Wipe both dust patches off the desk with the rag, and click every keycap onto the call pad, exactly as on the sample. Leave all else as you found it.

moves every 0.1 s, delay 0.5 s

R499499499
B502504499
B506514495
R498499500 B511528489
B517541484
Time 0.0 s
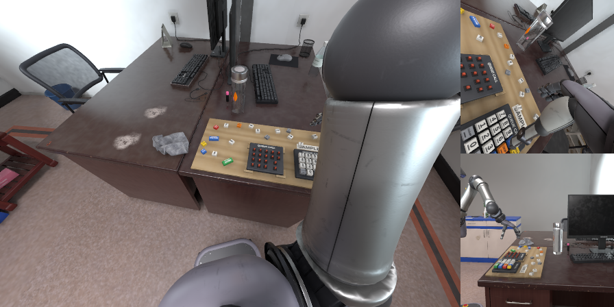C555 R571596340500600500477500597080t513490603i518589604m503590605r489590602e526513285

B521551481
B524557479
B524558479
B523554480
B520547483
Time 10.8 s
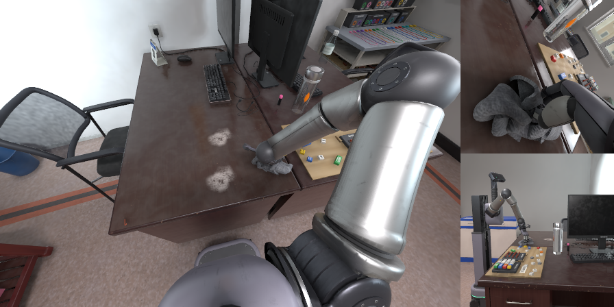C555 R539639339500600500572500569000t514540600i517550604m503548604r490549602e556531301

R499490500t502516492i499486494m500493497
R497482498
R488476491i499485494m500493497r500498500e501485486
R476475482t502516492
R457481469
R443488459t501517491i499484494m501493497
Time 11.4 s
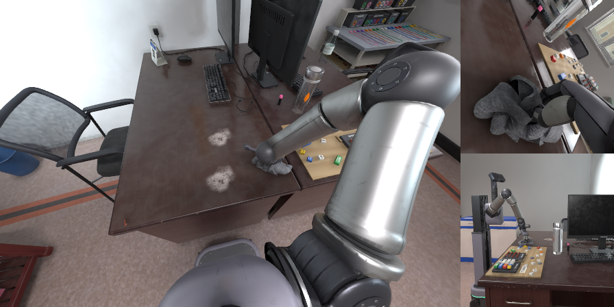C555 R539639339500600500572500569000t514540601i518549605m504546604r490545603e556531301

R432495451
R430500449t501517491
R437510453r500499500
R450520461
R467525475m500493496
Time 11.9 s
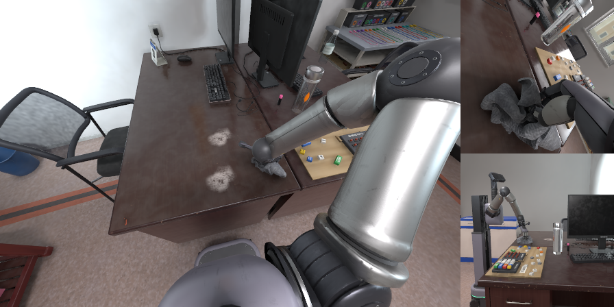C555 R531631334500600500572500569000t515540601i518550605m503545604r490543603e551525298

R482525486
R493521495i496485493
R498517498
hold
Rt502517491
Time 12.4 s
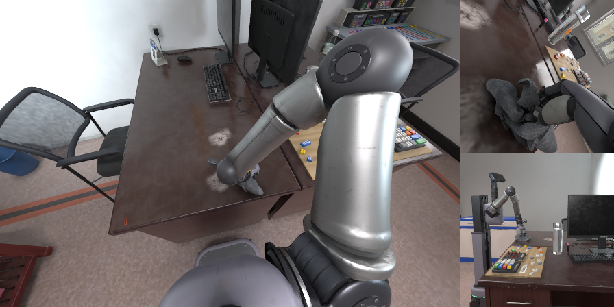C555 R510632318500600500572499569000t515540601i521548605m504545605r490542603e534526302

R500504499
Ri498484493
hold
hold
hold
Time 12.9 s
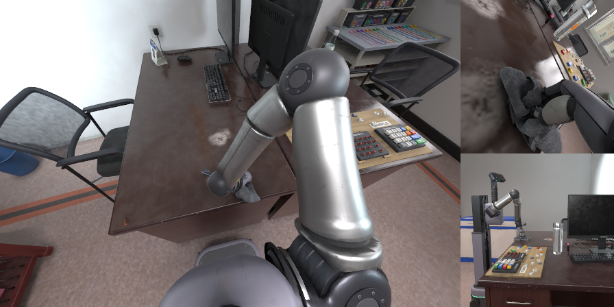C555 R505640315500600500572500569000t514540601i519549605m503545605r490542603e525532306

R479504495
R460504491
R442504486
R434504484499500500500
R432504483
R431504484
R430504488
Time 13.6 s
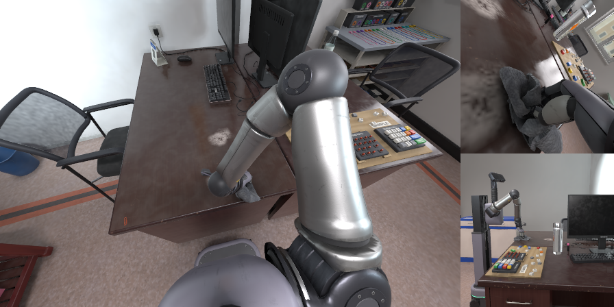C555 R503640314500600501572499569000t515541601i520549605m503545605r490542603e522533306

R435504494e466527498
R466504505e490523507
R503504516e515511514
R535504521
R554504522
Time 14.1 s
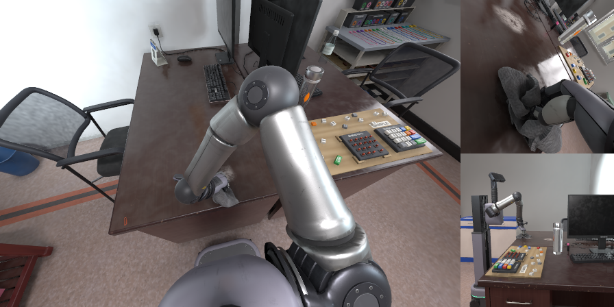C555 R482640310501600501573499569000t515541601i520549605m503545605r490542603e509538305

R561503518
R564503515
R565503514
R565503515
R564503519
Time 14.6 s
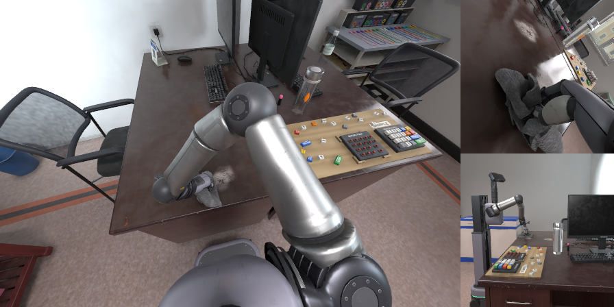C555 R474640312500600501572500569000t515540601i520548605m503545604r490542603e509543308

R556503522
R524503519
R487503512
R457503503
R441503495
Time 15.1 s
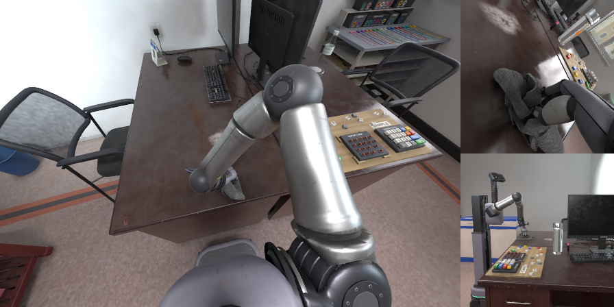C555 R497640319500600501572500569000t515540601i520548605m503544604r490542603e527537310

R436503488
R435503485
R435503484
R435503484
R434503488
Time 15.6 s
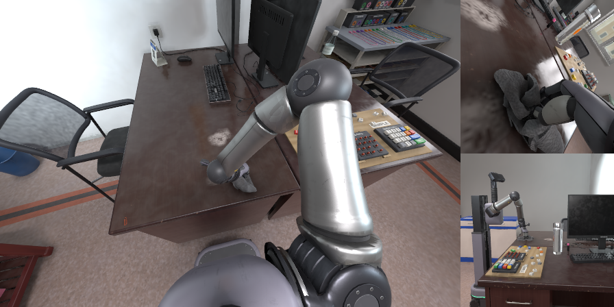C555 R499640324500600501572500569000t515540601i520548605m503545604r490542603e526538310

R439503495
R469503506
R505503517
R537503521
R555503522
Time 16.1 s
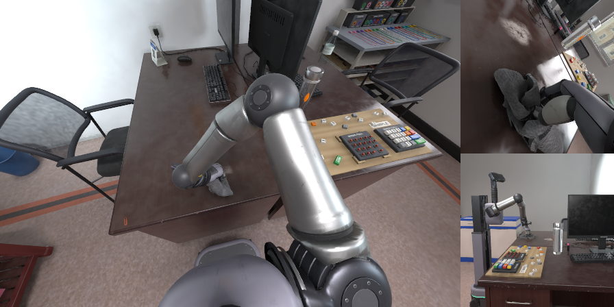C555 R476640319501600501573499569000t515540601i520548605m503545604r490542603e508544308

R562503518
R564503515
R565503514
R565503515
R564503519
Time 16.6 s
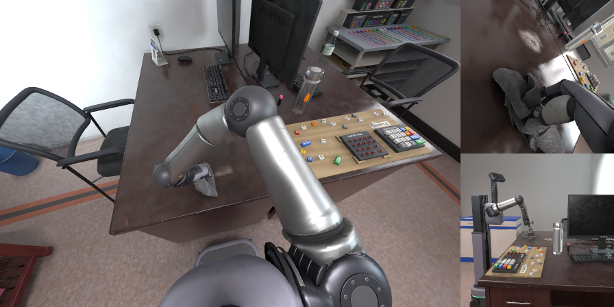C555 R471640323500600501572500569000t515540601i520548605m503544604r490542603e510545309

R557503523
R525503519
R489503513
R459503503
R443503495
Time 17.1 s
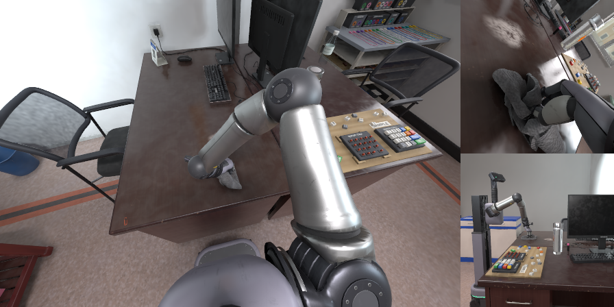C555 R494640329500600501572500569000t515540601i520548605m503544604r490542603e528539311

R438503488
R437503485
R436503484
R436503485
R435503489
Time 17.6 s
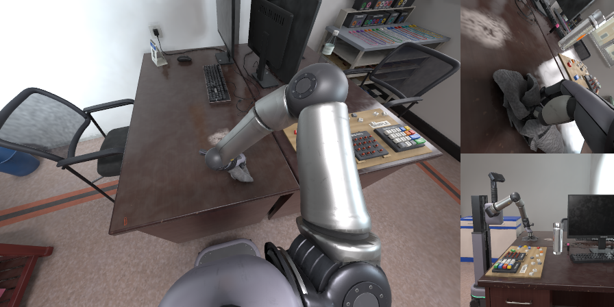C555 R497640335500600501573500569000t515540601i520548605m503545604r490542603e526540311

R440503495
R473503507
R513503518e509498503
R547503524e532486507
R567503524e544481508
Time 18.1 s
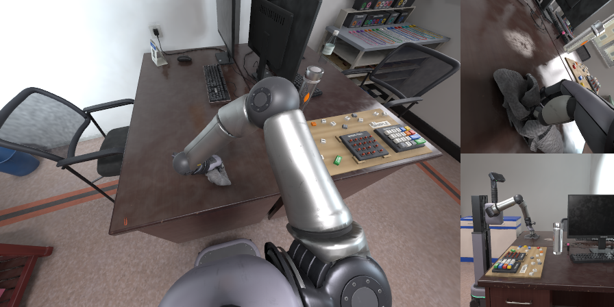C555 R474640330500600501573499569000t515540601i520548605m503545604r490542603e509546310

R575503521
R577503518
R577503517
R574503516
R555503511
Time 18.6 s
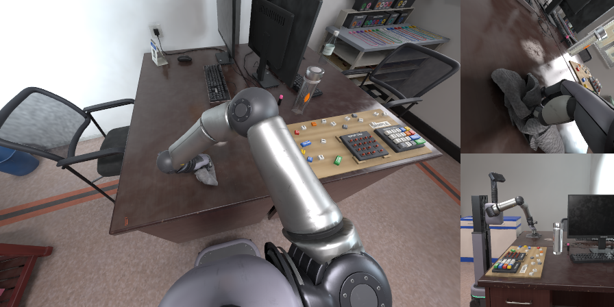C555 R469640333500600501572499569000t515540601i520548605m503544604r490542603e508547310

R534503506
hold
R506503500
hold
hold
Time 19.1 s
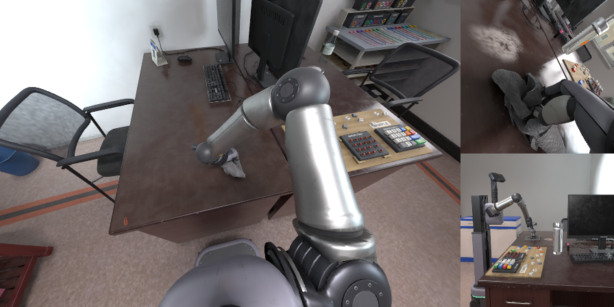C555 R499640341500600501572500569000t515540601i520548605m503544604r490542603e531539311

R500496517499486500500
R497491534499471500500
R495490550500459500500
R493492556500453500500
R492501557501451499500
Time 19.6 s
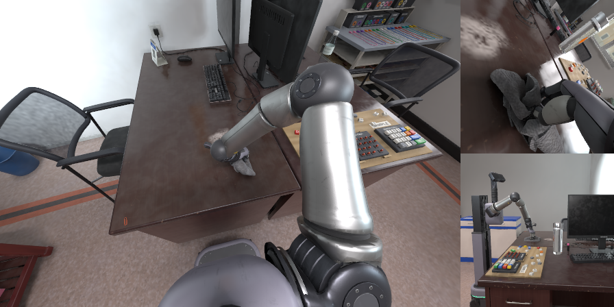C555 R505640342500600501572500569000t515540601i520548605m503544604r490542603e533539311

R489509554501453499500
R476511536501465500500
R459507515501479500500
R444503497
R436502487
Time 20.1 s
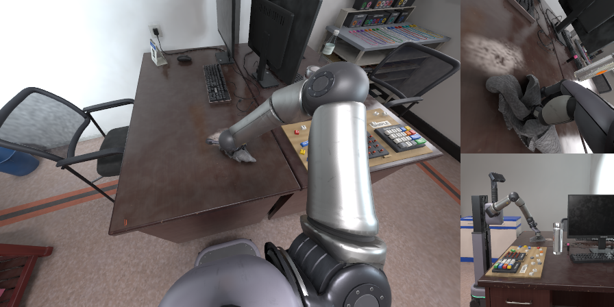C555 R502638358499600499533501594000t515541601i520548605m503545604r490542603e539539310

R433502484
R432502483
R431502487
R436502493
R466502505
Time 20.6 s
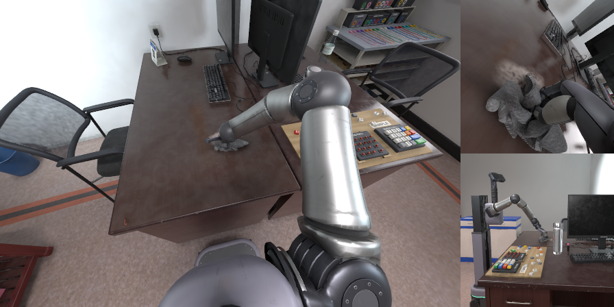C555 R491640367500600500503500600000t514541601i520548605m503544604r490542603e535543313

R503502515
R535502519
R554502519
R561502516
R563502514
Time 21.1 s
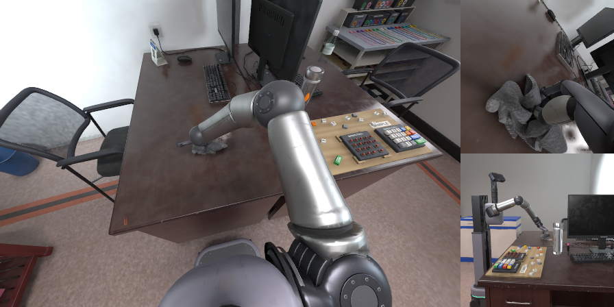C555 R465640363500600500502500600000t514541601i520548605m503544604r490542603e516548313

R563502513
R563502514
R562502518
R555502521e534504499
R524502518
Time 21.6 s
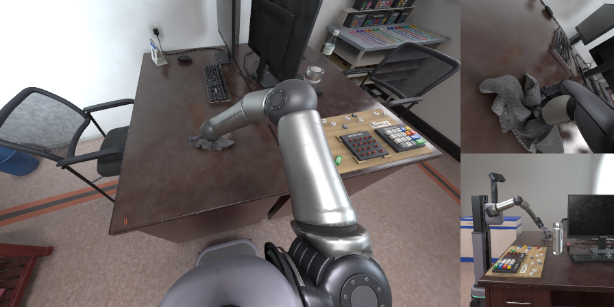C555 R479640369500600501502499600000t514541601i520548605m503544604r490542603e524547314

R488502512
R458502502
R442502493
R437502487
R437502484
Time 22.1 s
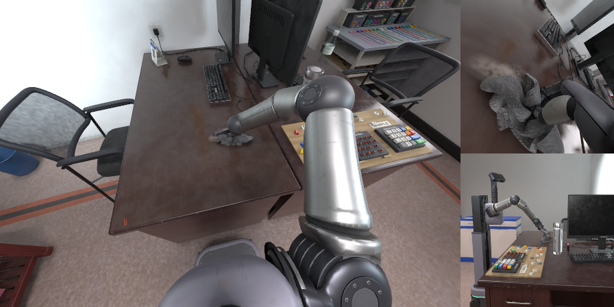C555 R502640377500600500502500600000t514541601i520548605m503544604r490542603e541546314

R436502483
R436502484
R435502488
R440502494
R469502505
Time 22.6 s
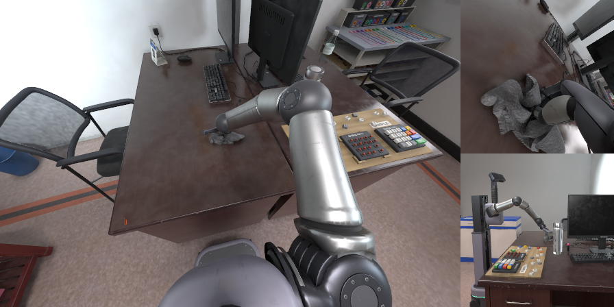C555 R484640376500600501502499600000t514541601i520548605m503544604r490542603e528548315

R504502515
R536502519
R554502519
R561502516
R563502514
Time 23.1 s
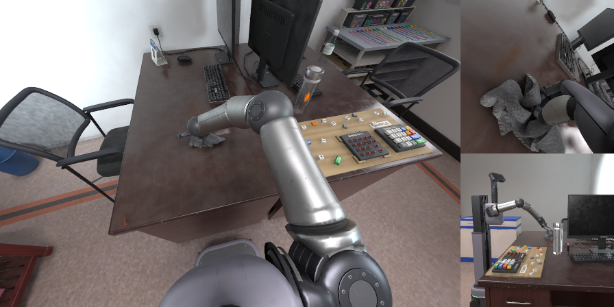C555 R463640373500600501502499600000t514541601i520548605m503544604r490542603e516553314

R564502513
R563502514
R563502518
R555502522
R520502518
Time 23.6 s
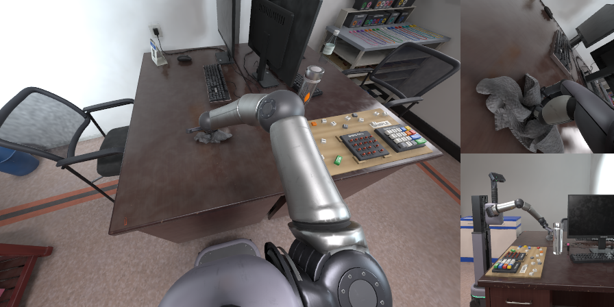C555 R479640381500600501502499600000t514541601i520548605m503544604r490542603e525553316

R479502510
R445502498
R428502489
R423502483
R422502481
